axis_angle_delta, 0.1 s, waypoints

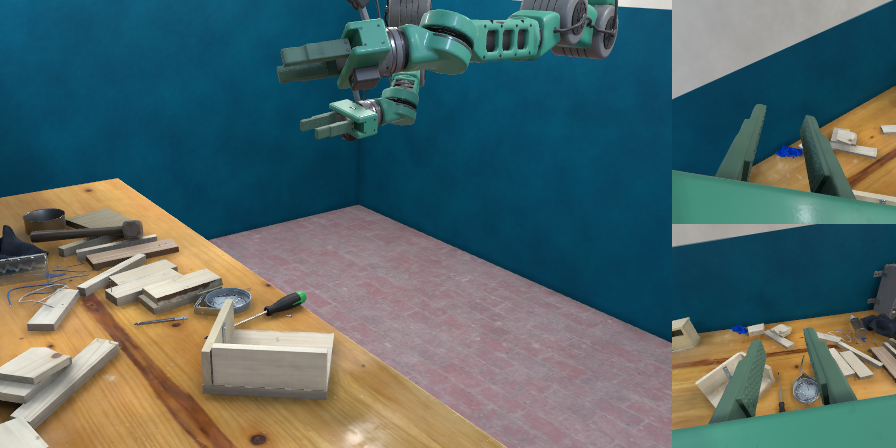R 441 -142 372, 97 -20 -10, -19 -97 13, 44. L 786 155 563, 86 -49 -11, -46 -69 -55, 40. Base. Camera 1410 844 692, -68 -64 -36, -69 73 2

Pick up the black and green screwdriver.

right position: -0.6 1.4 0.3; rotation: 0.69 -0.45 0.56 6.1
left position: -1.0 -1.3 -1.9; rotation: -0.13 0.90 -0.41 8.5
base: 0.0 0.0 0.0
